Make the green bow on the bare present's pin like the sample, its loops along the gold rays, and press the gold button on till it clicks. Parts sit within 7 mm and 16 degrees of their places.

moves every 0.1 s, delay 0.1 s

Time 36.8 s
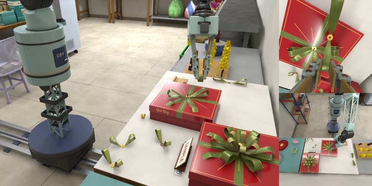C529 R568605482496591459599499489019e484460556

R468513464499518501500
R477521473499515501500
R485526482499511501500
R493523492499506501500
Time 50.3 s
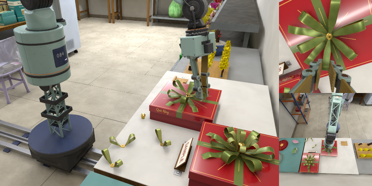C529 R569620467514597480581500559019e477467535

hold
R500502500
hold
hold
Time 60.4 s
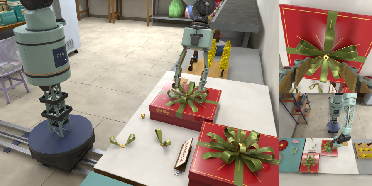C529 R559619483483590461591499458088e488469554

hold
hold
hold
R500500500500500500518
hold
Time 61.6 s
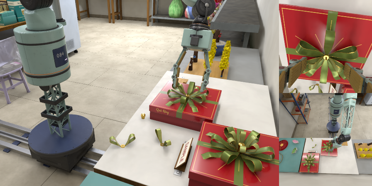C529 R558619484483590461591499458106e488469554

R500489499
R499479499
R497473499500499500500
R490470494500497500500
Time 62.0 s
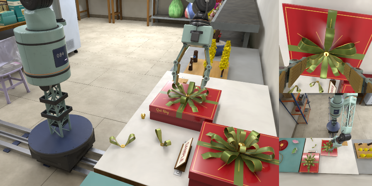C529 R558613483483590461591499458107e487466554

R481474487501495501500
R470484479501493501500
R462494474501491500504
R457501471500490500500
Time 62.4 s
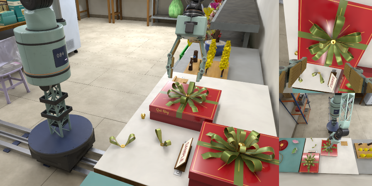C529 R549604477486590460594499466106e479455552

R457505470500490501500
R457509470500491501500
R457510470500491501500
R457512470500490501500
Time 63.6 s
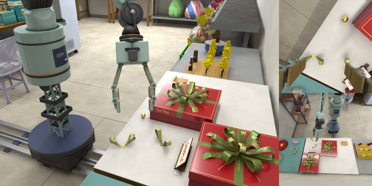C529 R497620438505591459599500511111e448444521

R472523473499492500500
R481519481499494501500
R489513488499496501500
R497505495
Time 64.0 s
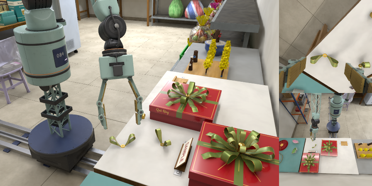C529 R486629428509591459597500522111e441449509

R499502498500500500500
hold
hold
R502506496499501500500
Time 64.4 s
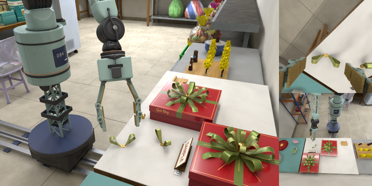C529 R486630427510591459597500523110e440451507

R502513493499502500496
R502521490500502500500
R503522488500502500500
R502518491
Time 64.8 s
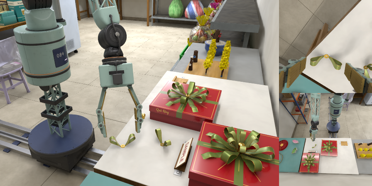C529 R486636425508591459598500521108e442455505

R503510493
hold
R501500499
hold
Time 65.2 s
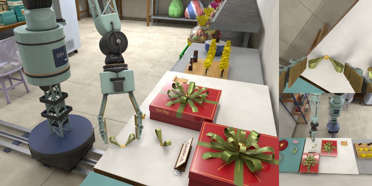C529 R487640422508591459598500520107e443461502

R500500500500500500481
hold
hold
hold
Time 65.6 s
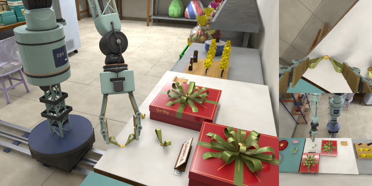C529 R487640422508591459598500520095e443461502

hold
hold
hold
hold
R501494501500499500500
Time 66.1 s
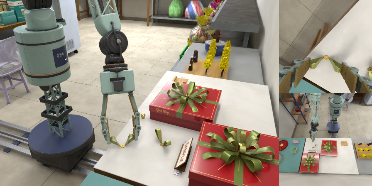C529 R487640422508591459598500520089e443460502

R504487503
R510476508500497500500
R518470515500496500500
R526465522500494500500
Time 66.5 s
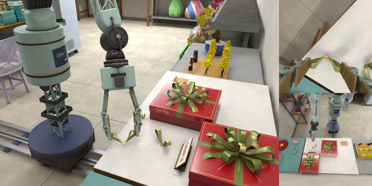C529 R489635424509591459598500522088e443456505

R533467528500493500500
R537470530500493500500
R538472532501493500500
R539473533501493500500
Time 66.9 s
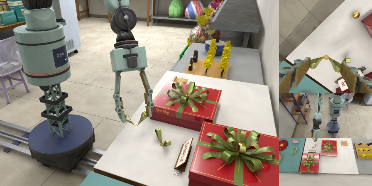C529 R502621434513590459595500531088e446446516

R540475533501492500500
R540477534501492500500
R541478533500493500500
R542478534500493500500
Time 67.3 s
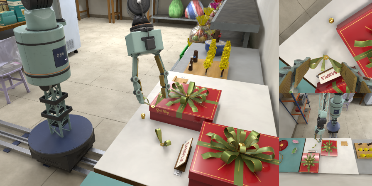C529 R518610448517591461591501541088e450439528

R542481535501492500500
R542483534501492499500
R542485534501492499500
R542490535501492499500
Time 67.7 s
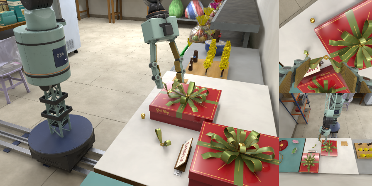C529 R536601463520591463586501551088e456436540

R541498534501493499500
R535511528500494499500
R526522521500494499500
R515530511
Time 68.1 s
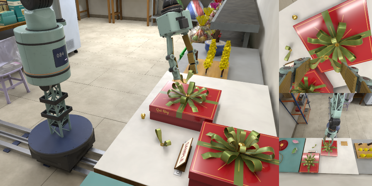C529 R553600477524591465581501559088e463438548

R506531505
R501525501
R499516500
R499507500
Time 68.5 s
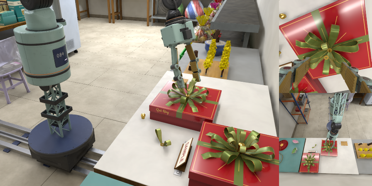C529 R557612480525591466579501561088e469445547

hold
hold
hold
R500501502
R501501505
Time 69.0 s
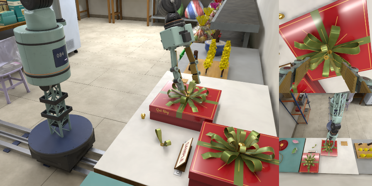C529 R557614480526591466579500561088e470446546

R502502507500499500500
R502503507
R501504504
R500505502
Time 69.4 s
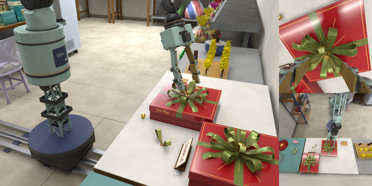C529 R557615483526591467578500562088e470446547

R500507500
R500508500
R500507500
R500505500
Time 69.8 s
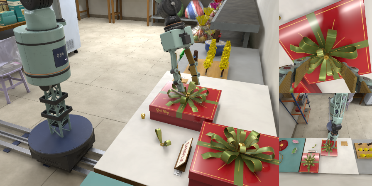C529 R557617483526591467578500562088e471448547

R500503500
hold
hold
hold
R500500500500500500519
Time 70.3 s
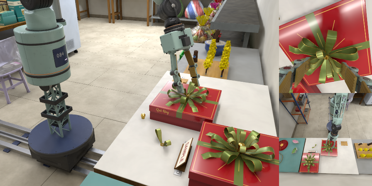C529 R557619483526591467578500562088e472449547

hold
hold
hold
hold
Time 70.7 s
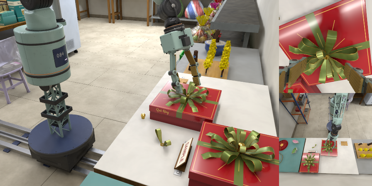C529 R557619483526591467578500562107e472449547

hold
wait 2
R500495500
R500489500
R500478500
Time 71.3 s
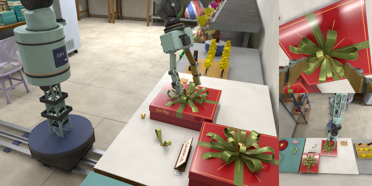C529 R557618483526591467578500562107e472449547

R499470499500498500500
R496467495500495500500
R492470490501492501500
R490480485501490501500
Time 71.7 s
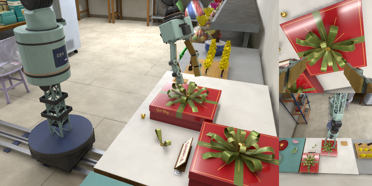C529 R556605482528590467575500566107e467441548

R489487483500489500500
R488494482500489500504
R487496482501490500500
R487498481501490500500
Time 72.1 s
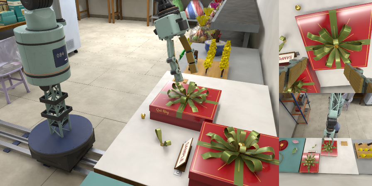C529 R552600475532591472564501577108e459437543

R487500481500490500500
R488501482500490500500
R488502481500490500500
R487503480500489499500
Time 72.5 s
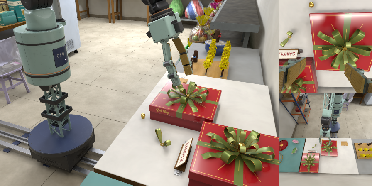C529 R547600467535591478553500585111e454436536

R486504479500489499500
R484506476500488500500
R483507474500486500500
R481510470500484500500
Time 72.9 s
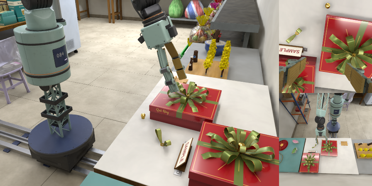C529 R540602457539591484538501593111e449439527

R479511467500482500500
R478513465500481499500
R478516465501481499500
R478518466500481499500
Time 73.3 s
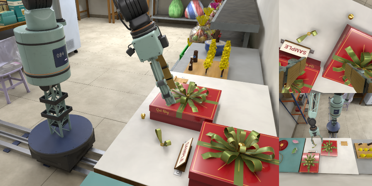C529 R531607444541591495512500599111e442446513

R480520466500481500500
R481522468500481500500
R482525468500482499500
R486529472499482499500
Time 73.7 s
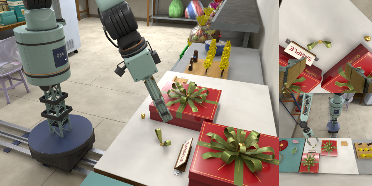C529 R523616430541591508483499599111e437460498

R491531477499483499500
R496529485499486499500
R499522492499490499500
R501513497499495499500
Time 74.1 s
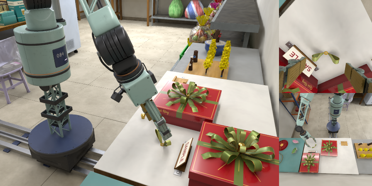C529 R520628421538591518460499592111e436478486

R501505499
R500502500499500500500
hold
hold
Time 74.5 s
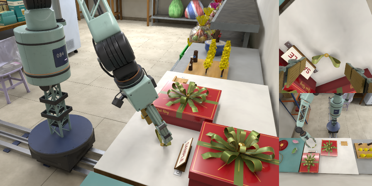C529 R520630420538591518457500590111e436483484

R502506502500502500500
R505513503500504500496
R508521505
R510523505500502500500
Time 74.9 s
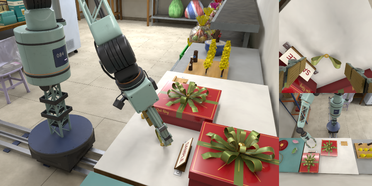C529 R521634421539591517460500592109e437484485

R508518504
R505511502499501500500
hold
hold
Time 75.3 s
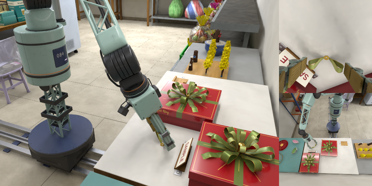C529 R524640423539591516461500592107e440489485

R500500500
R500500500500500500481
hold
hold
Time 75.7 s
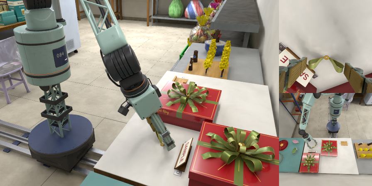C529 R524640423539591516462500592107e440488485

hold
hold
hold
hold
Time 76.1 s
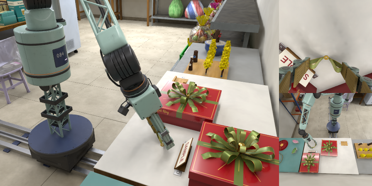C529 R524640423539591516462500592090e440488485

hold
R500495501
R501488502500501500500
R504475506500502500497
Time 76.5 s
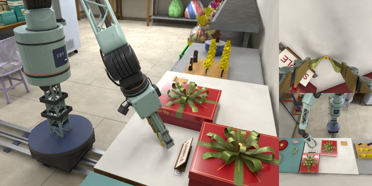C529 R524639423539591516462500592089e440488485

R507466511500504500496
R512459520500505500509
R516459527500506501500
R520462533501506501500
